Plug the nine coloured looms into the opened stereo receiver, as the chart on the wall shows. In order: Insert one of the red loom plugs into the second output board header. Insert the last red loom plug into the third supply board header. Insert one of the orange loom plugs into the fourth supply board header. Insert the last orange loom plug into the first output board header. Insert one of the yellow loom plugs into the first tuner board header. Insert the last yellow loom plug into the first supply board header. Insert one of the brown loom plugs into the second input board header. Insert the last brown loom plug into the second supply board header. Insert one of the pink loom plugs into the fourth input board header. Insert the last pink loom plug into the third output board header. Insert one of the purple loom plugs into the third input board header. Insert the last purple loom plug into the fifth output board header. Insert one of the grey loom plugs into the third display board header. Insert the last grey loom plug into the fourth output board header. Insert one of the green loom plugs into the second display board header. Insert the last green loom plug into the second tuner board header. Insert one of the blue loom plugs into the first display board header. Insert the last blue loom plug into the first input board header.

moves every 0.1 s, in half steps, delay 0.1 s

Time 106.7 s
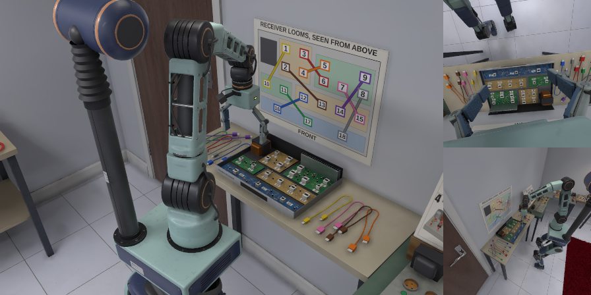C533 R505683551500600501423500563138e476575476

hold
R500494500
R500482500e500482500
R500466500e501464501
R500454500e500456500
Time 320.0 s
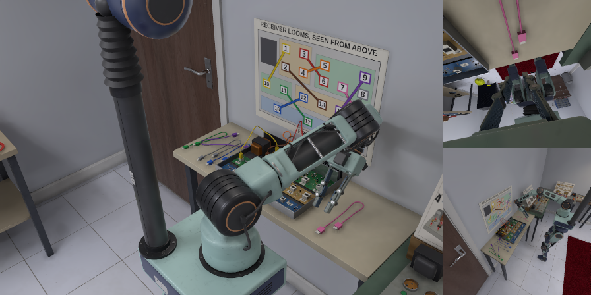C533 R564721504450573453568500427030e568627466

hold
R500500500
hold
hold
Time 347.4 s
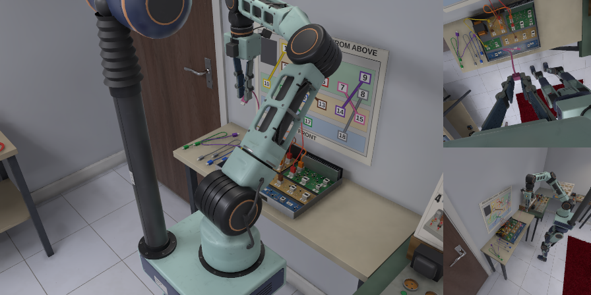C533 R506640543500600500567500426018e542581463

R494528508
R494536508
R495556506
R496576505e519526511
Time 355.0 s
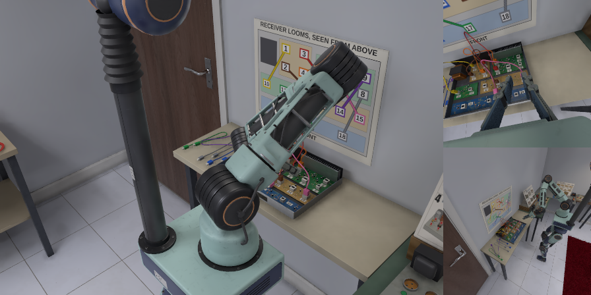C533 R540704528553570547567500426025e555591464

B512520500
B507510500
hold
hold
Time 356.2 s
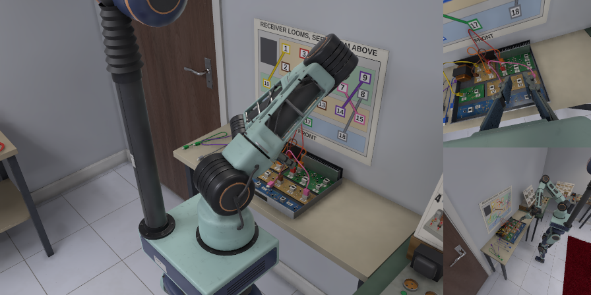C533 R538705540551574544566499425030e553590473

R489514522474504526500e506506499
R489516522471504526500e514520505
R490514520474504526500
R490514520474502526500
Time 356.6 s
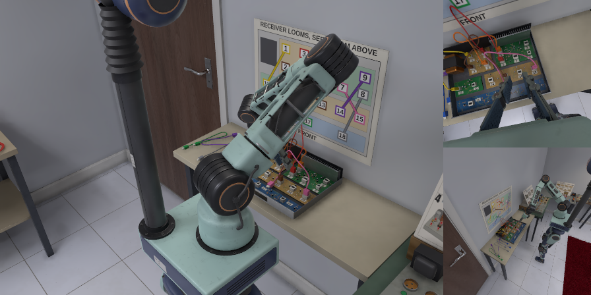C533 R536708545536590524565495424030e553591473

R490514520472502524500
R490514520472504524500
R489514519474504526500e517562532
R489514519474504526500
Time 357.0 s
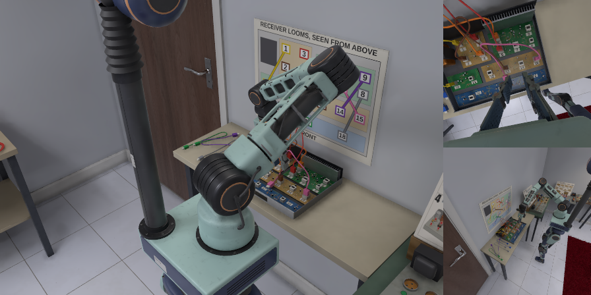C533 R534711550518598503564491424030e556600478

R491516519472504524500
R490516520472504524500
R490514520474504523500
R490512520475504524500
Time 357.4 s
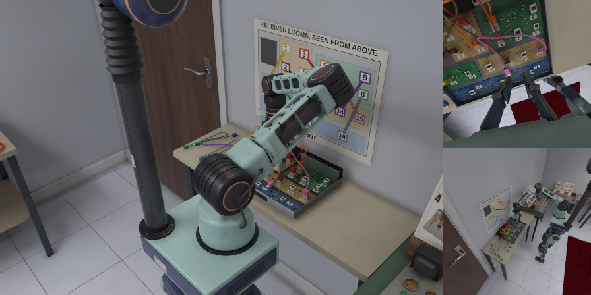C533 R532714554499598483564487424030e557614487

R491512519475502524500
R493512517478502521500
R494510515482502514500
R496506509489502509500
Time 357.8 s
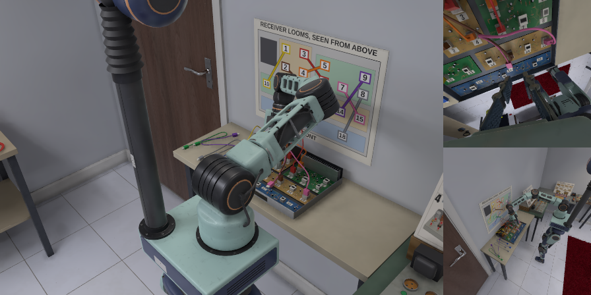C533 R530717558481592465565484425030e552628498

R498504503494502505500
hold
hold
hold
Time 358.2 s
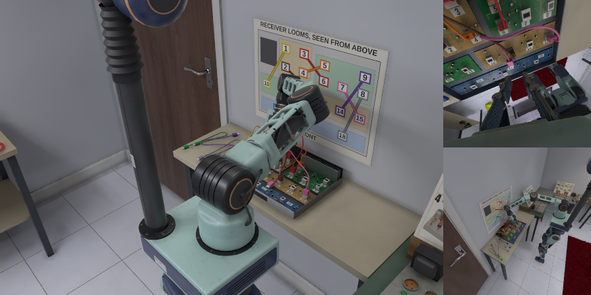C533 R529718559476588459564483425030e548633502

hold
R499520502504496495500
R496542502503492492500
R494554501503492492500
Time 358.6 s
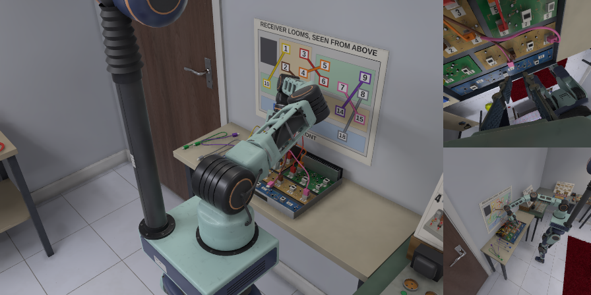C533 R529719559478589460565483426030e548633502

R496554502504494495500e498524503
R499542502502498497500e499524502
R500530500e500518500
R500514500
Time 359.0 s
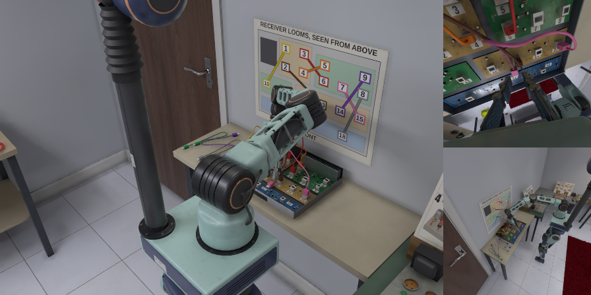C533 R528729559483590460568481429030e547638504

hold
hold
R499500502
hold
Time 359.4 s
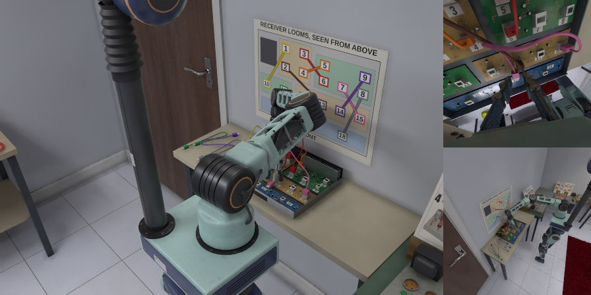C533 R528732559484591461567481428030e547639504

R500500500
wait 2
R500504500496500499500
R500510500491500499500
R499516502492500497500
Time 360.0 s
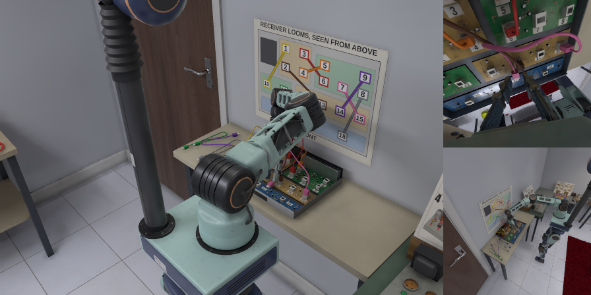C533 R528732560484590460567480429030e546640504

R500516500
hold
R500502500
R499500502500500500470
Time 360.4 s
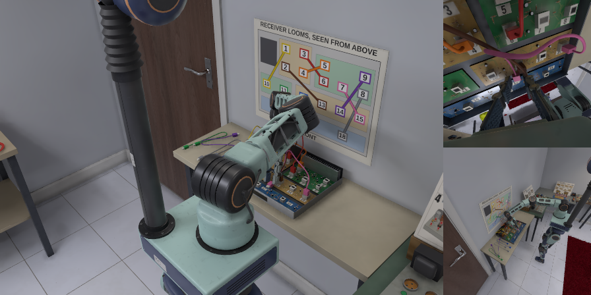C533 R528735560485589457567477429030e543643507

hold
hold
hold
hold
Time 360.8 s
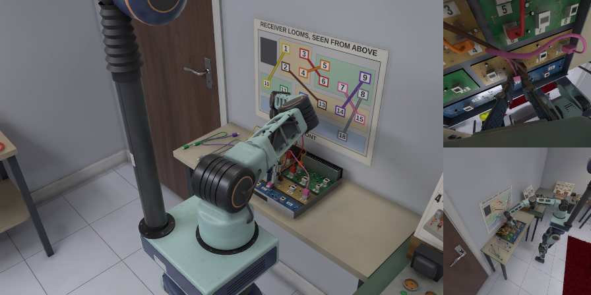C533 R528735560485589457567477429018e543643507

hold
hold
hold
R500472500
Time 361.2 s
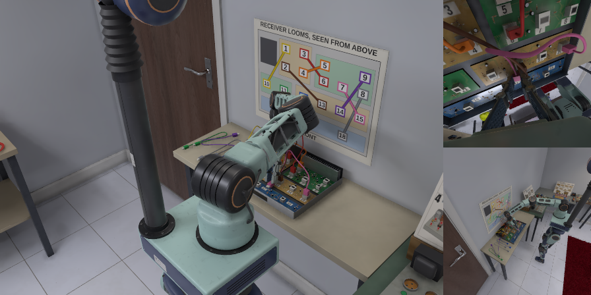C533 R528735560485589457567477429018e543643507

R500442500
R501424498
R504424498502500497500
R510434500511498491500e524440473
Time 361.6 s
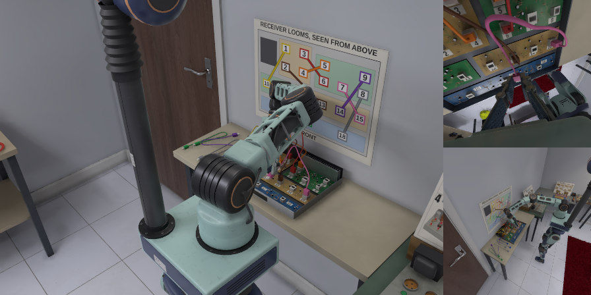C533 R528723560486589458567477429018e544636505

R517446500519496484500e531434461
R522470496525496479500
R524488498526498477500
R521496498526498477500
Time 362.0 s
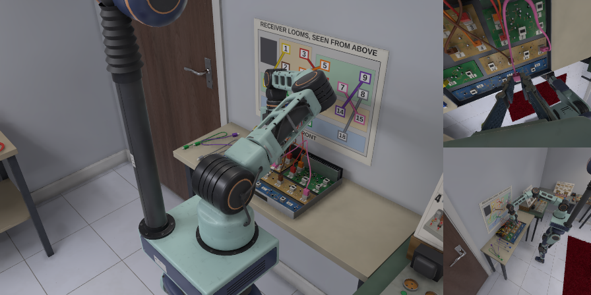C533 R532713559499596472566480427018e550621498

R523498499526496477500
R524498498528496476500
R524496498526496477500
R521496498526496477500e503456468
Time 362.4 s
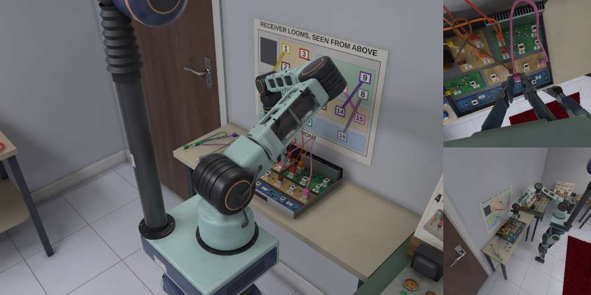C533 R537713559517598492564483425018e553609489

R524496498528496476500
R523496499529496477500
R521494498528496478500
R522496496526496477500
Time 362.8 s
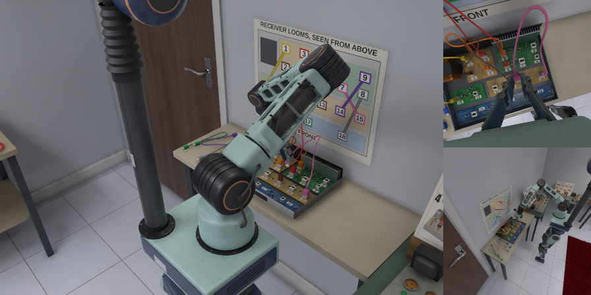C533 R542712559533593513564488424018e552599483

R524496498528496476500e489480495
R521496498528496476500e494490498
R523494499528498476500e496498502
R523494499528498476500
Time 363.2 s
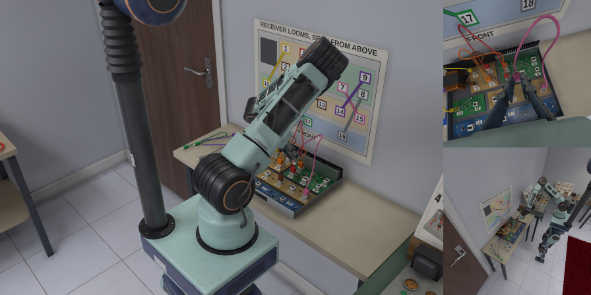C533 R547711558548581533564492424018e550594482

R521494498528496476500
R521496498528496476500
R523498499528496476500
R523514499526496477500
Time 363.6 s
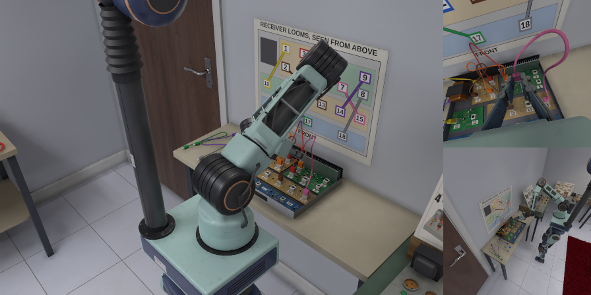C533 R551710557559566547565496424018e551597484

R518532499525498479500e521578532
R510554500517498487500
R503566500507498493500
R500558500
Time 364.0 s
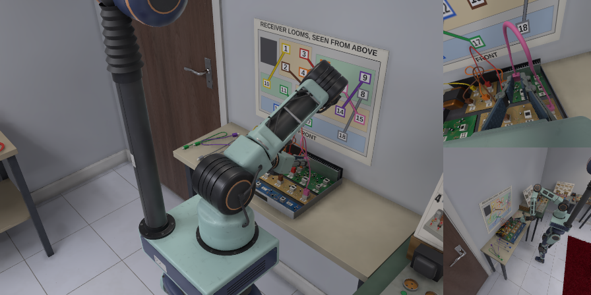C533 R555719557565547559567500426018e554612490

R498544499
R501524498
R501508498
hold
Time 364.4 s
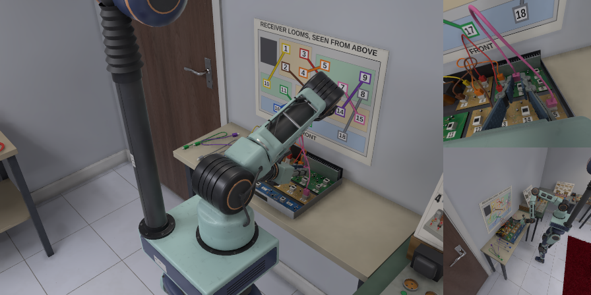C533 R555727557566546559567500426018e554621494

hold
hold
R498508499498500503500e506504495
R498514496495502506500e507502493
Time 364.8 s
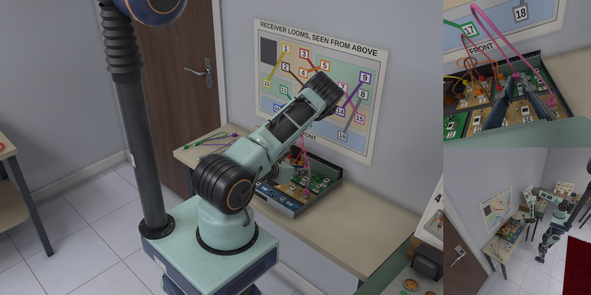C533 R555727557566547559567500426018e554621494

R499516494494502508500e505498494
R498514496493500507500e505498494
R498512499
R502508501
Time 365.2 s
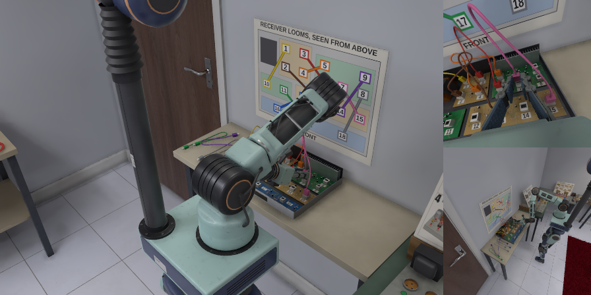C533 R555730556564553556566500425018e555621493

R502510504
R502510504
R502512501
R502514501
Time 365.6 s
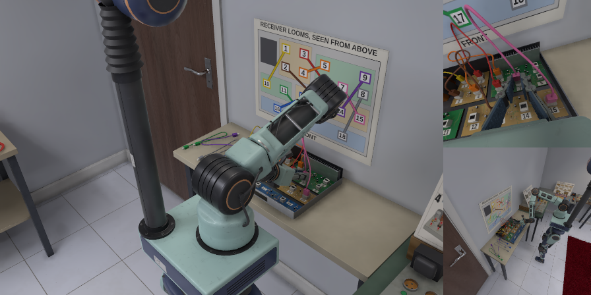C533 R555732557564553556566500425018e555623493

R502514501
hold
hold
R500516500
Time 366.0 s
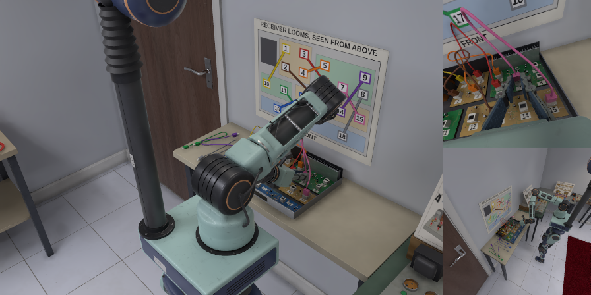C533 R555732556564552556566500425018e555624494

R500518500
R500522500
R500524500
R500518500
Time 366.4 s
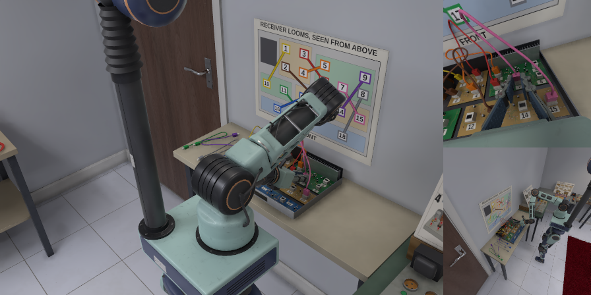C533 R555734556564552557567500425018e555625494

hold
hold
R500508500
R500500500496500505510
R500500500498500503507
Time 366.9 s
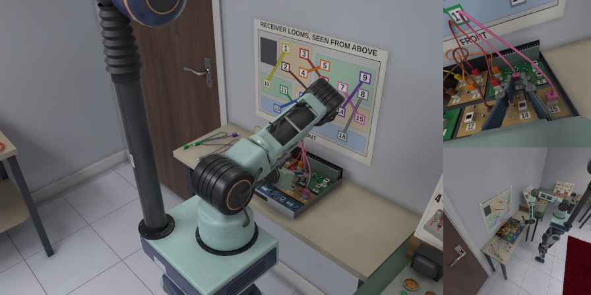C533 R555734556564551557566499425018e555625494

hold
hold
R498496499
R488484489
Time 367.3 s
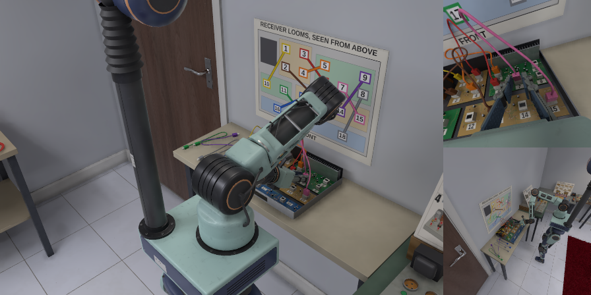C533 R555734556564553556566500425025e555624494

R475468477e500478493
R465454470e499468492
R460444466e493460493
R459436465e489452492
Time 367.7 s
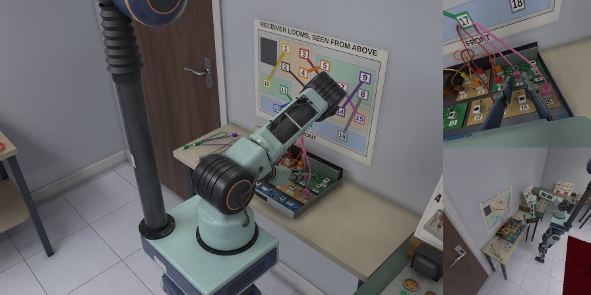C533 R550728552563553556567500425025e554620493

R457428464e485444489
R467420471e484434481
R477414481e484424471
R483412485e483420463
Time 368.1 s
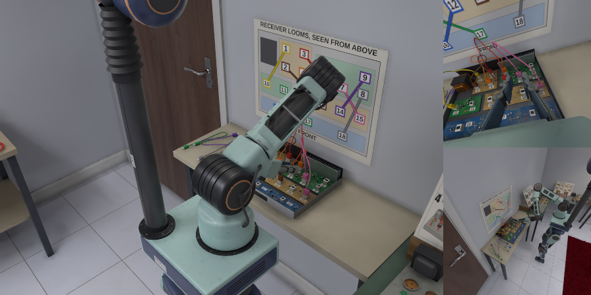C533 R542712545563553556567500426025e552607490

R487416488e481422459
R490432490
R490452493
R494470495
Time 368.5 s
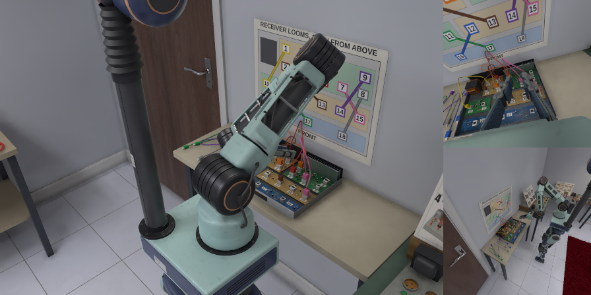C533 R538695542563553556567500425025e548591481

R498486499
R500494500
hold
hold
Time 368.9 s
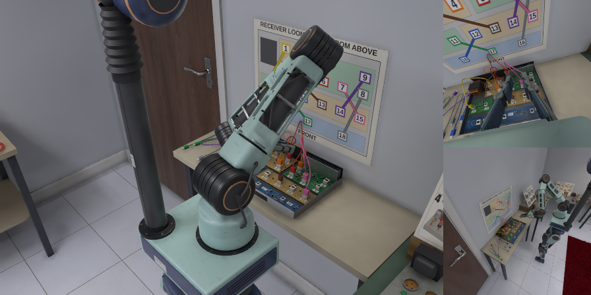C533 R538690541564553556566500425025e546586478

hold
hold
B499503500
B498506500
B498510500
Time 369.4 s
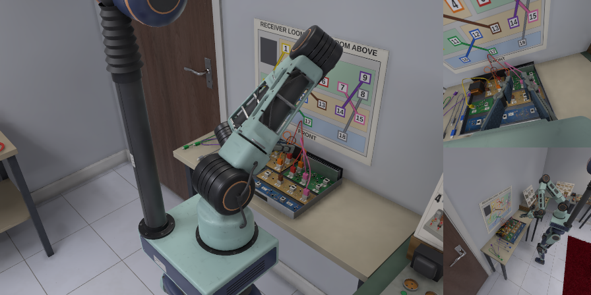C533 R537690541564553556566500425025e545587479

B497513500
B497516500
B496520500
B495522500
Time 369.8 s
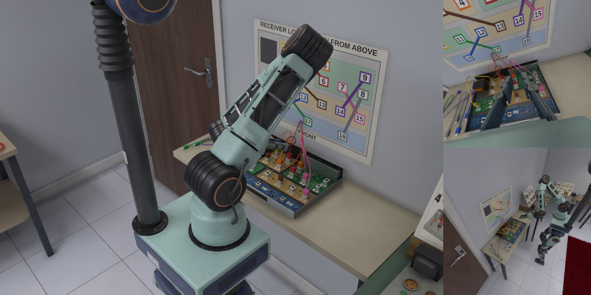C533 R532690545564553556566500425025e541587482

B494525500
B494527500
B494530500
B493532500
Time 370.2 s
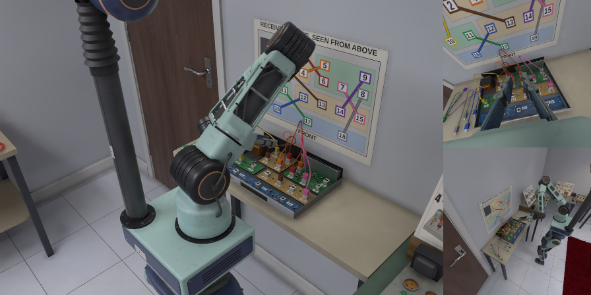C533 R523690552564553556566500425025e532587488

B493534500
R500500500 B492536500
B492537500
B492538500
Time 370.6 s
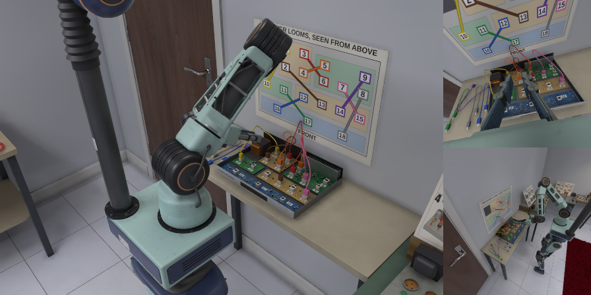C533 R511690561564553556566500425025e520587498

B492538500
B491539500
B491539500
B491540500
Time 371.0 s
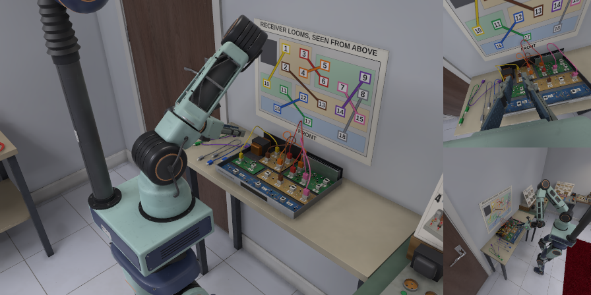C533 R497690571564553556566500425025e507587508

B492539500
B492537500
B492537500
B492536501
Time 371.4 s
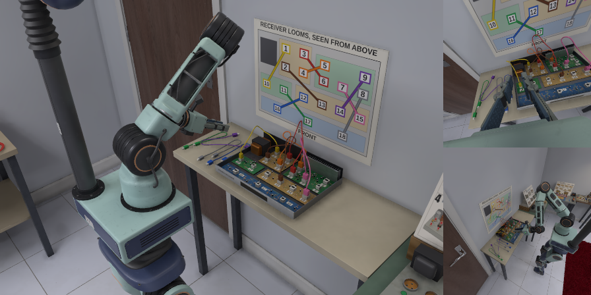C533 R483690582564553556566500425025e493587518

B493535501
B493533500
B493531500
B494529500
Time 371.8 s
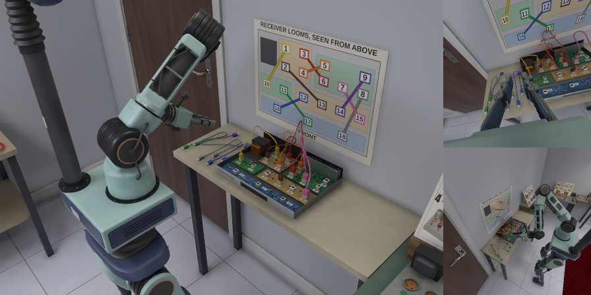C533 R471690591564553556566500425025e480587528

B495526500
B495523500
B495520500
B496517500
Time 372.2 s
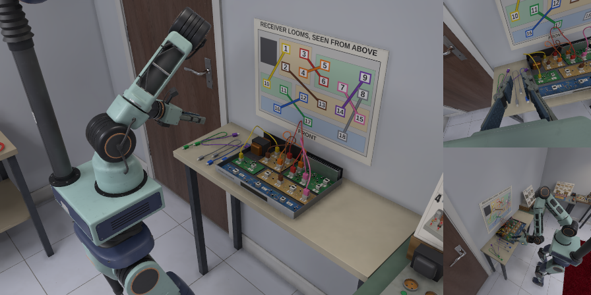C533 R462691598564553556566500425025e471587535

B497514500
B498512500
B498508500
B499505500
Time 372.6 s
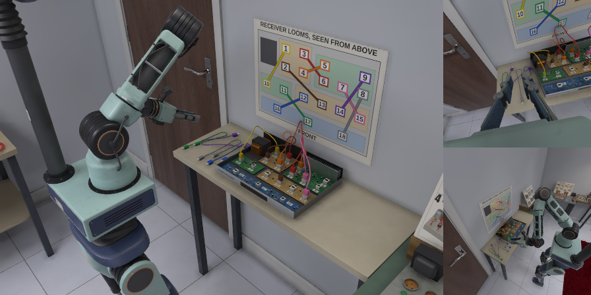C533 R457690602564553556566500425025e466587539

hold
hold
hold
hold
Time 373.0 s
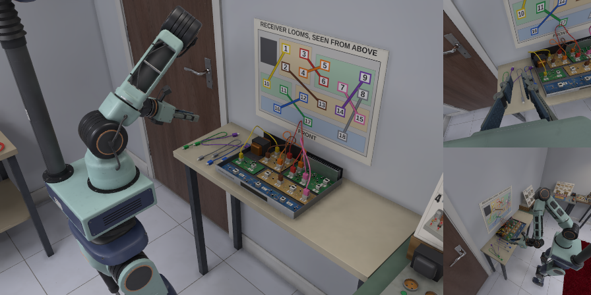C533 R456690602564553556566500425025e465587540

R502500504495492496503
R507500508488484493500
R510502510483476493500
R511502513481472491500
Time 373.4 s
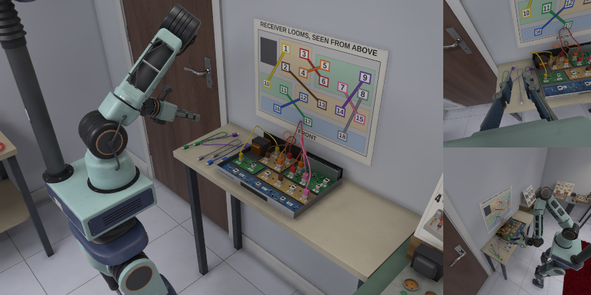C533 R457691603561554558572493431028e464585538

R512502511481472489500
R512500514479472487500
R512500514478472489500e493474465
R512500511480472490500
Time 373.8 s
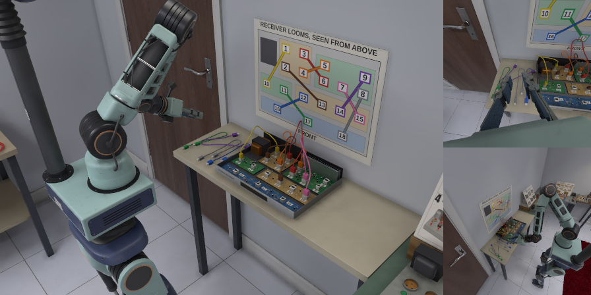C533 R459691606554558562582479447028e463579531

R512502511480470490500
R511502513480470490500
R512502514480472490500
R511502513480472490500
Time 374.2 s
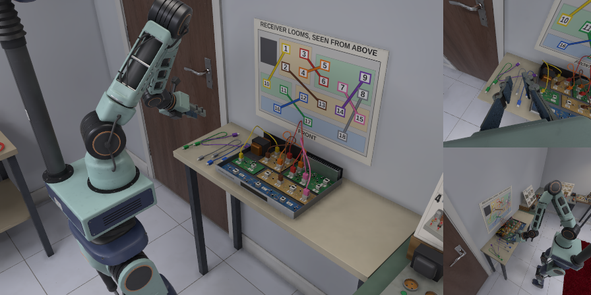C533 R462691609544564563590465474028e460574525

R512500514480472490500
R512500511480472490500
R512502511479472487500
R511502513479472487500
